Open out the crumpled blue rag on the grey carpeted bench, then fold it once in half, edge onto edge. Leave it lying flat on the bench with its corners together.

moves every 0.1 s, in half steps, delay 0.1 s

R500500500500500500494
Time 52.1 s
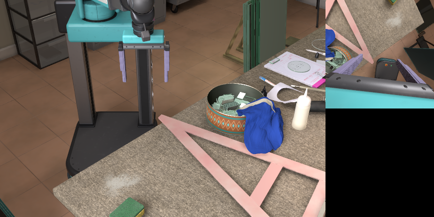C536 R485692552500600500400500502128e476628574

R516508497500508500500
R542518492500518500484
R571530485500530500500
R591538480500542500490
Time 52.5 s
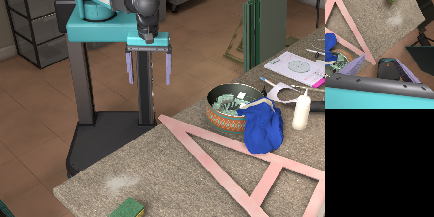C536 R493695550500600500401500514112e483631572

R603544479500546500500
R605546479500548498490
R605546479500548498500
R603544479500548498490
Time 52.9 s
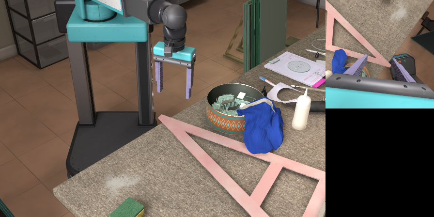C536 R514705545500600500411499546092e502639566

R605544477500548498500
R605544477500548498490
R605546479500548498500
R605544479500548500490
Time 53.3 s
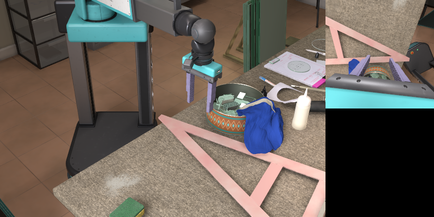C536 R536714541500600501433499574072e522647560

R605544479500548500500
R605544479498548498490
R603546479498548498500
R605546479500546498491
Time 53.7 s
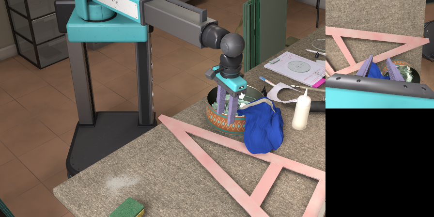C536 R558724536500600500462500592052e542655555

R603544477500546498500
R601544479500546498495
R587536482500540498500
R567528487498532498500
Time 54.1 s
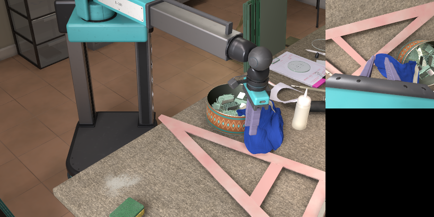C536 R579733532500600501493499600038e562663550

R538516492498520498500
R516506497
hold
hold
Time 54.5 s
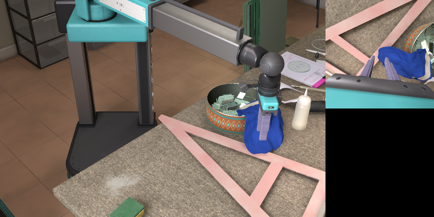C536 R584735531501600500502500600038e566665549

R498502500
R498520500
R500540500502500498500
R500558500504500496500
R498564500504500496500
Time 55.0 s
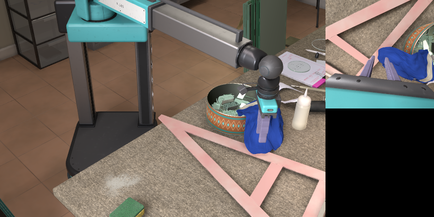C536 R584741531502600501502499600038e565671548

R498554500
R498540502
R500520500
R500506500
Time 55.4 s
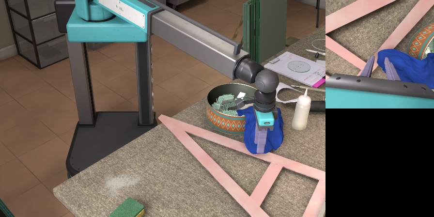C536 R584751531503600502502498600038e564679548

hold
hold
R500492500
R500484500500500500462
R500486500
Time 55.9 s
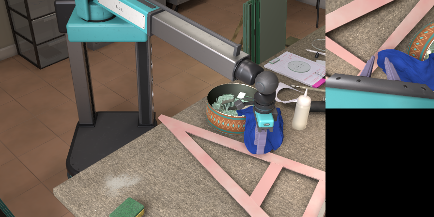C536 R584750531504600502502498600038e564678548

hold
hold
hold
hold
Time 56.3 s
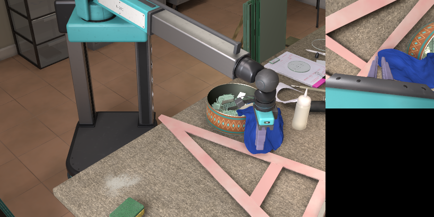C536 R584749531503600502502498600000e564677548

hold
hold
R500488498500500494538
R502478498500500490500
R500482498
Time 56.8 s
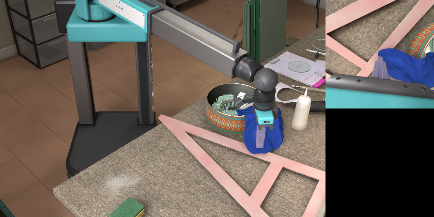C536 R584747531507600501502498600000e562675548

hold
hold
hold
hold
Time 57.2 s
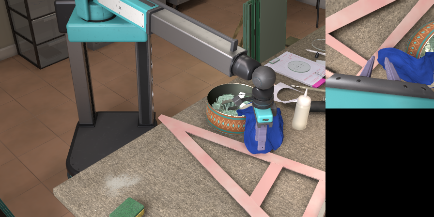C536 R584746531508600502502498600038e561675548

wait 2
R500518500
R500534500
R500538500
R500530500
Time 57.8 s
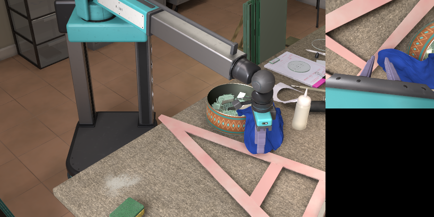C536 R584752531508600502502498600038e561679548

R500520500
hold
hold
hold
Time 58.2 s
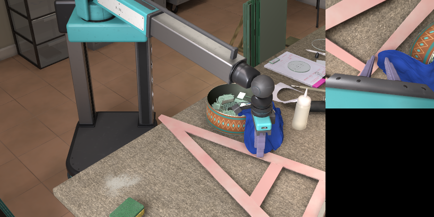C536 R584754531508600502502498600038e562682548

hold
R500502500
R500504500
R500504500
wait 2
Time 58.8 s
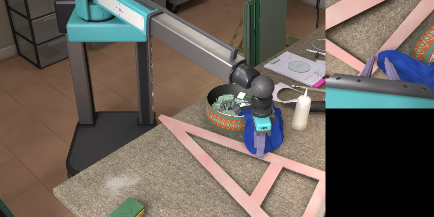C536 R584755531508600502502498600038e562682548

hold
hold
R500502500
R500504500
R500504500
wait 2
R500506500
hold
R500508500
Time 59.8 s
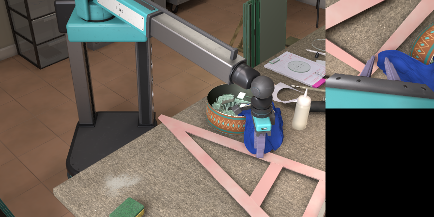C536 R584755531508600502502498600038e562683548

hold
hold
R500506500
R500506500500500500462
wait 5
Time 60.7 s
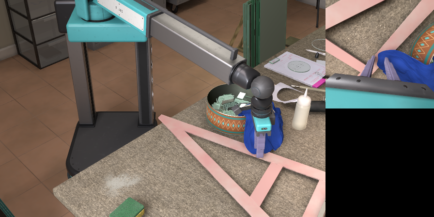C536 R584755531508600502502498600015e562683548

hold
hold
hold
hold
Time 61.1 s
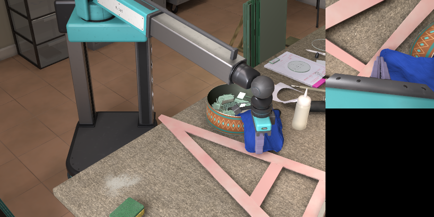C536 R584755531508600502502498600002e562683548

R500478502500498500500
R498448508498496502500
R499404516498492504500
R505368522496490504500
R497388520498490508500
R495386512498488508500
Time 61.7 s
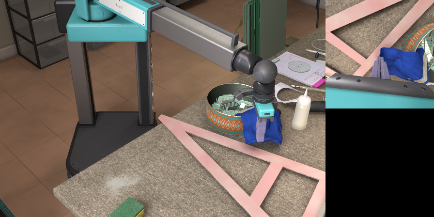C536 R584736534505600501496500600002e564663552

R486386501498486504500
R475388487496484502500
R465394472496480502500
R460402460494476502500
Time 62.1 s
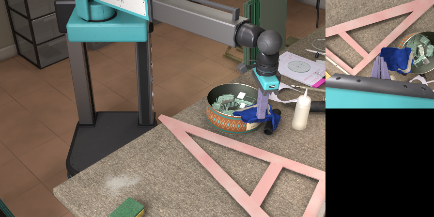C536 R580713533502600499486502599002e561643552

R454408450494472500500
R447412444496472498500
R441420439496472498500
R437430435494472498500
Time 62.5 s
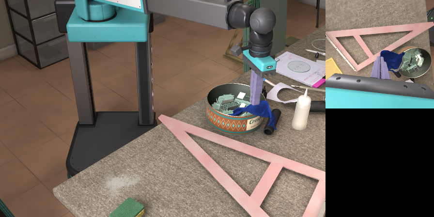C536 R570694523503600496467505594002e550627543

R431442433494470500500
R423456430494470500500
R416470428492472500500
R412484428492472502500
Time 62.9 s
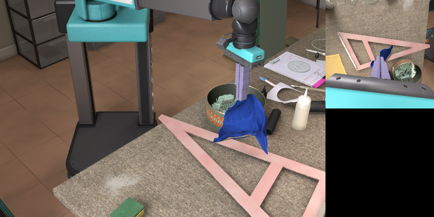C536 R555682509505600492448509585002e535618533

R411494430492472502500
R408498428492474502500
R406500428490474502500
R409500430490474502500
